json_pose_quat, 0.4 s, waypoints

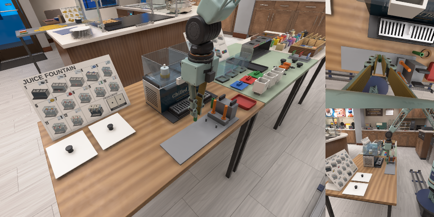R 669 -299 94, 1 0 -100, -42 -91 0, 15. Base. Camera 518 269 558, 39 -69 -61, -89 -45 -6
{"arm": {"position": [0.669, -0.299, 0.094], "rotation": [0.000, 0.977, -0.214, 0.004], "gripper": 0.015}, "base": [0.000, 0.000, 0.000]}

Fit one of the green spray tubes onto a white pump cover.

{"arm": {"position": [0.681, -0.322, 0.166], "rotation": [0.000, 0.977, -0.214, -0.001], "gripper": 0.008}}
